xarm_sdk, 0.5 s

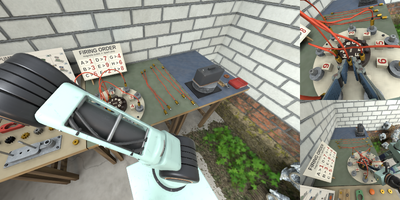R 460 223 83, 28 -72 -64, -94 -34 -2, 16. Base. Camera -12 104 592, 60 -25 -76, -38 -92 0
arm.set_servo_cartesian([460.4, 223.5, 83.4, -177.9, -50.5, -71.6])
arm.set_gripper_position(97)
base.move(0.0, 0.0, 0.0)

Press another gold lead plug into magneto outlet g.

arm.set_servo_cartesian([459.4, 222.6, 72.4, -179.9, -49.4, -70.1])
arm.set_gripper_position(0)
base.move(0.1, -0.1, 0.0)
